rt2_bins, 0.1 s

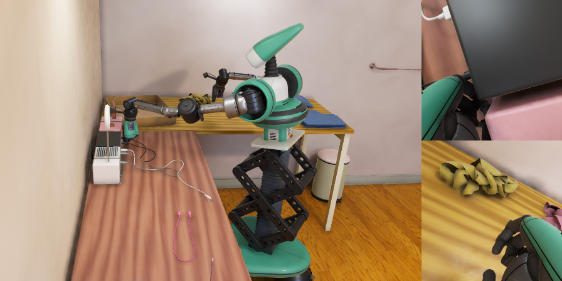R 528 -310 130, 14 8 -99, 50 -86 0, 12, tips 17 28 106, 18 66 108, 6 44 74, -10 40 66, -21 39 59. L 713 313 31, 60 -35 -72, 61 -39 69, 0, tips 12 -38 105, 19 -55 108, 7 -45 62, -10 -44 55, -22 -42 50. Base. Camera -614 1887 893, 42 -82 -38, -87 -48 7

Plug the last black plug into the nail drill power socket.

0 128 128 128 128 128 128 225 128 128 128 128 128 128 128 128 128 128 128 128 128 128 128 127 128 128 128 128 128 255 128 132 130 127 125 130 128 128 127 128 128 128 128 128 128 128 128 128
